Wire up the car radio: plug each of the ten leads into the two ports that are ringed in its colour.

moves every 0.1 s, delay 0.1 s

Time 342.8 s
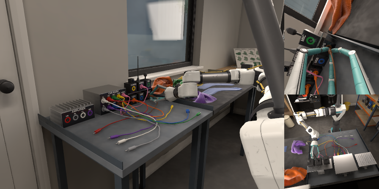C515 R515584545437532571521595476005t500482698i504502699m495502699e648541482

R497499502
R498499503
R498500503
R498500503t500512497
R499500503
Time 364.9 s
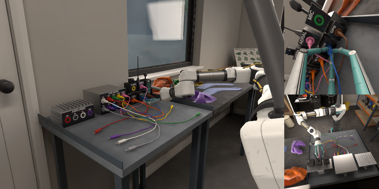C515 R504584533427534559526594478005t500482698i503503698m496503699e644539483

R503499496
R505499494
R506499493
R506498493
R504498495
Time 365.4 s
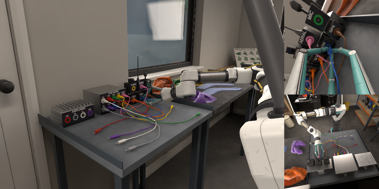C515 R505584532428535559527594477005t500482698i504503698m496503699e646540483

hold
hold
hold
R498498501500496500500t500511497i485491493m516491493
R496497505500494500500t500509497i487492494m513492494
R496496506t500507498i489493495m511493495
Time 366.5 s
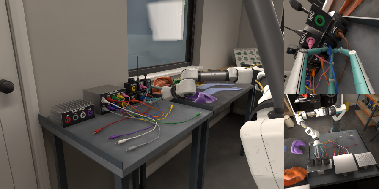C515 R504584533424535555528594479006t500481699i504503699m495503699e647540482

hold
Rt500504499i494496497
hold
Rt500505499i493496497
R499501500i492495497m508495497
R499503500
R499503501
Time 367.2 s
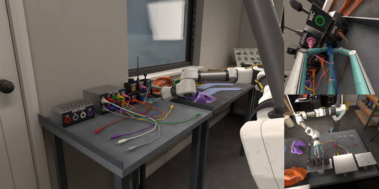C515 R504584534424535555528594479007t500481699i504503699m495503699e646540483

R498503501
hold
hold
R499500501500500500500
hold
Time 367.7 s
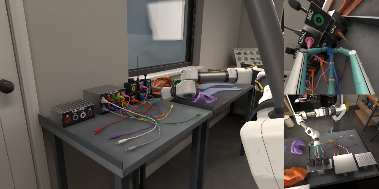C515 R504585534424535555528594479007t500481699i504503699m495503699e646540483

hold
Rt500507498i490494496m510494495
R498500501t500513496i484490492m517490492
R497500502t500515495i481489490m520489490
R497500502
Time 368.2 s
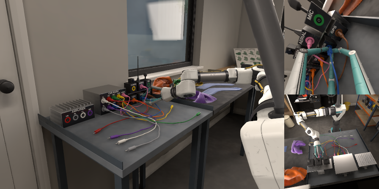C515 R503584534424534555528594480005t500482698i503503698m495503699e646540483

hold
R498501502t500514496
Rm520488490
hold
hold
R499500500
R500499499
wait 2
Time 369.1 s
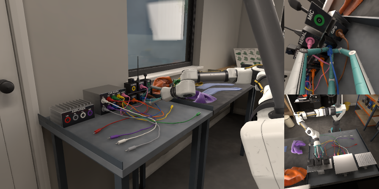C515 R503584534424534555528594480005t500482698i503503698m495503699e646540483

hold
R500499499
R501499498
R503499496
R505499494
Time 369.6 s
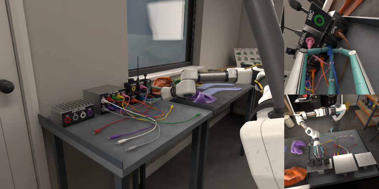C515 R504584534424535555528594479005t500482698i503503698m495503699e646540483

R506499493e504500498
R506498493
R504498494
hold
hold
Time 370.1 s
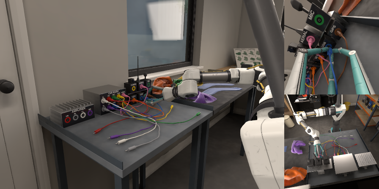C515 R506584532424535555528594479005t500482698i503503698m495503699e649541482

hold
hold
R498499502500497500500t500511497i485491493m516491492
R496498505500494500500t500509498i488492495m513492494
R495497506t500507499i490493496m511493495e499503501
R495496505t500506499i491494496m510494496e497505502
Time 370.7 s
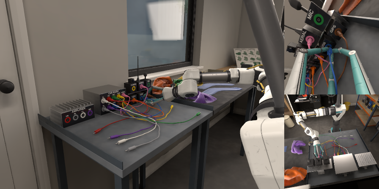C515 R505584533422535552529594480006t500482698i503503699m495503699e649541482

R496498503i492495496m509495496
R497498502t500506499i492495497
Ri493496497m508496497
R498499500t500505499
hold
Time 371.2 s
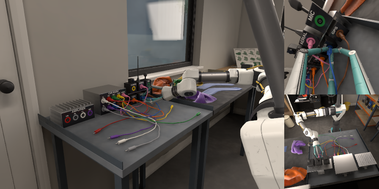C515 R504584534421535551529594481006t500481699i504503699m495503699e648542482

hold
R499502500
R499504501t500506499i492495497
hold
R498502501t500506498
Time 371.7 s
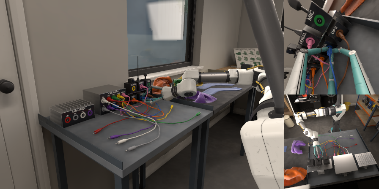C515 R504584534421535551529594481007t500481699i504503699m495503699e648542482

Rm509495496
hold
hold
Rt500508498i490494495m511494495
R498501501t500513496i483490492m517490492
R497501502t500516495i480488490m520488490
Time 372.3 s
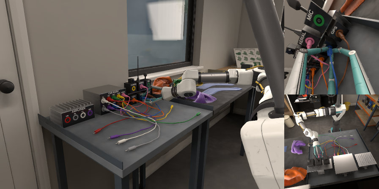C515 R503584535421535551529594481006t500481698i503502699m495502699e647542482

R497501502m521488490
hold
hold
R499500500
R500499499
hold
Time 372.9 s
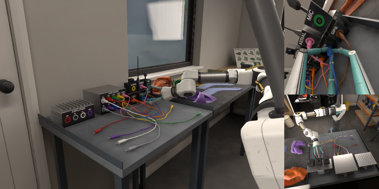C515 R503584535421534551529594481005t500482698i503502699m495502699e647542483

hold
R500499499
R501499498
R503499496
R505499494
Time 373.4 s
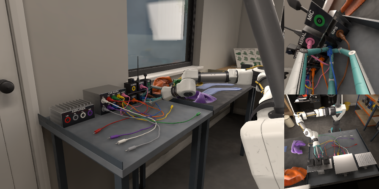C515 R503584535421535551529594481005t500482698i503502699m495502699e647542482

R506499493
R506499493
hold
R503499497
hold
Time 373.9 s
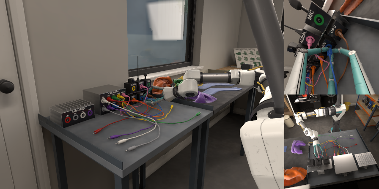C515 R505584533421535551529594481005t500482698i503502699m496502699e650543482

hold
R500498498
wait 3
R499499497
hold
hold
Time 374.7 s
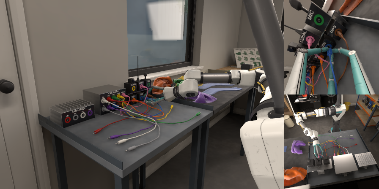C515 R505584532421535551529594481005t500482698i503502699m496502699e650543482

hold
R500498499
hold
R499498500t500512497i484490493m517491492
R496498502t500510498i487492494m514492494
R494498504t500508498i489493495m512493495
R494498504t500507499i490494496m511494496
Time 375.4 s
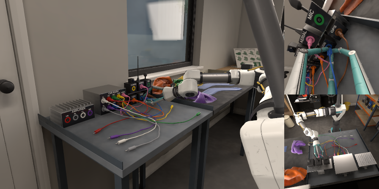C515 R505584533421535551529594481006t500482699i503502699m495502699e650543482

R495498504t500506498i491494496m510495496
R496498502i492495496m509495496
R497499501500499500500t500506499i492495497
Ri493495497m508495497
Rt500505499
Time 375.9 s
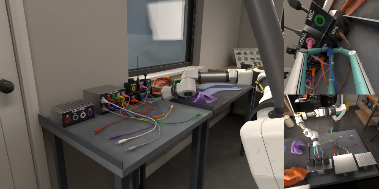C515 R503584534421535550529594481006t500481699i504503699m495503699e647542482

Rm508496497
hold
hold
R499502501t500506499i492495497m509495497
R499504501m509495496
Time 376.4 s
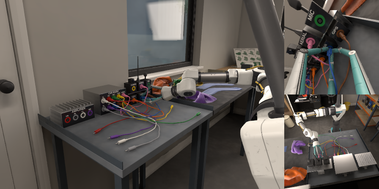C515 R503584535421535550529594481006t500481699i504503699m495503700e647542482

R499504502
hold
Re497496501
R498502501
hold
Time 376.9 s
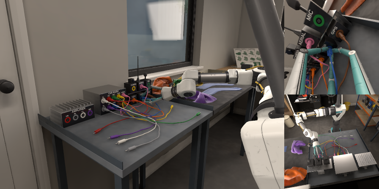C515 R503584535420534550529594481006t500481699i504502699m495503699e647542483

hold
hold
Rt500511497i487492494m514492494
R498502501t500516495i480488490m520489490
R497502502m521488490
R497502502
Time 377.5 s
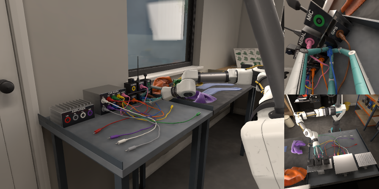C515 R503584535420534550529594481005t500482698i503502699m495502699e647541483

R497502502
R497503502
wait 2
R500501499t500512497i484490492m517490492
R502499496t500510497i486491493m515491493
R506498492t500509498i488492494m513492494
R510498489t500508498i489493495m512493495
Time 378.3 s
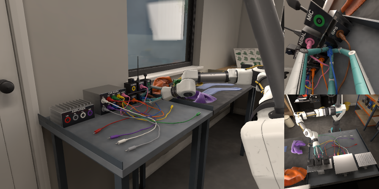C515 R503584535421534550529594481005t500482698i503502699m495502699e647542483

R516498484i490494495m511494495
R520496480t500507498
R525495476i491494496m510495496
R527494474500501500500
R522494477499507498500i491495496
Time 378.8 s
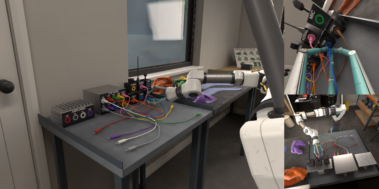C515 R510584529421535550529594481006t500481699i504502699m495503699e655545479

R515493482498515497500m509495496
R510492486498520496500e482484508
R509492488497523496500
R511491489497523497500i492495496
R513492490497523497500t500506498
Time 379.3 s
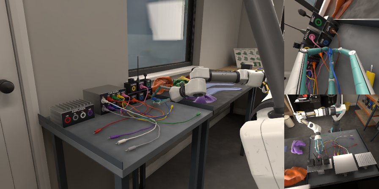C515 R518581522436540566527592471006t500481699i504503699m495503699e652541480

R515493492497523497500
R516493494496523497500t500506499e466478509
R516495496496523497500e464478508
R515495498496523497500e464479506
R515497500496523497500e465483505
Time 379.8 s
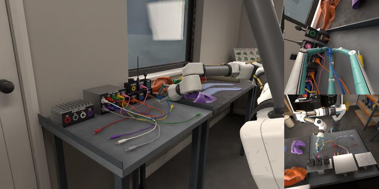C515 R527580521463546581519589458006t500481699i504503699m495503699e638532484

R515497501495523498500e468487504
R516499503495523499500e469489504
R515500504495523499500
R514501505496523499500
R512503505496523499500
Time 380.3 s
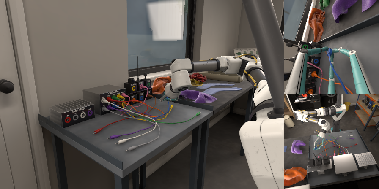C515 R535580522490552585506585448006t500481699i504503699m495503699e627527485

R510505506496523500500
R509505506495523500500
R507505506495523501500e470494499
R505505506495522501500e470491497
R503504505496522501500e468488495
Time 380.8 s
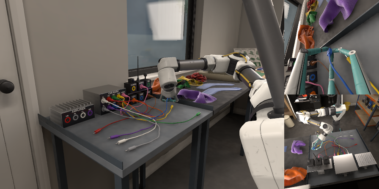C515 R541583525519558579487581443006t500481699i504503699m495503699e614525486

R502504505496522502500e470490495
R501504504496523502500e469489494
R501503503497521502500t500505499i494496498m507496498e472491494
R500502502498515502500t500502499i498499499m502499499
Rt500499500i501500500m499500500
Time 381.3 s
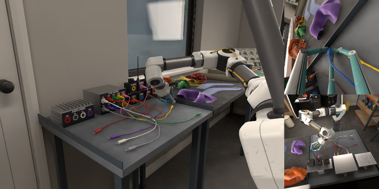C515 R544586527542563565466577446007t500481699i504503699m495503699e601520483

Rt500499500i501501500m499501500
Rt500498500i501501500m498501500
Rt500498500i502501500m498501500
Rt500494500i506503500m494503500
Ri512506499m490506499
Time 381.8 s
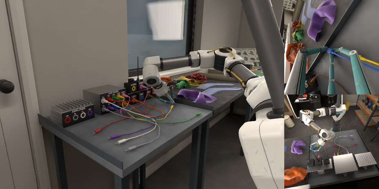C515 R544586527545564562462576448012t500478699i506505700m493504700e599519482

Ri510505500m491505500
Rt500501500i508505500m492505500
R500499499499500500500t500502500i505504501m494504501
R501497500495500503500t500504500i505504501m495504501
R501495500490500507500t500504500m496504501
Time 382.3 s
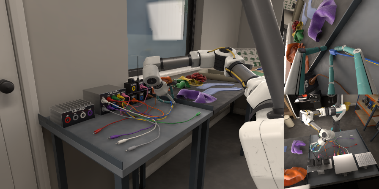C515 R544586527545565561462576448029t500475699i517509698m483508699e599519482

R502493501487500510500t500504500i504504501
R502492501486500511500i502504501m497504501
R502492502486500511500i501503501
R502491502485500511500i500501501m500502501
R503491501485500511500i498498500m502499500
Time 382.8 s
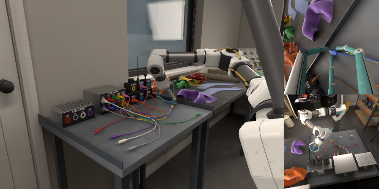C515 R544585527535581547452558434033t500480699i521513700m479513700e609521484

R502489501486500510500t500502501m502498500
R501474501491500507500t500501500i497498499m502497499e507495498
R500459500t500506498i492495497m508495497
R500461498t500502500i499499500m501499500
Rt500505499i496497499m505497499
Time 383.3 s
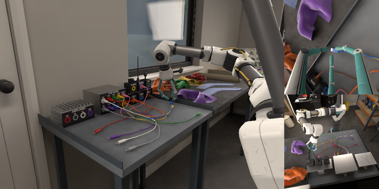C515 R544578527525591534447542427025t500482699i517510699m483510699e613520484

Rt500497501i502501501m499501501
hold
Rm498501501
R500498497500499500500t500498501i502501501m498501501
R500497493502493499500t500499500
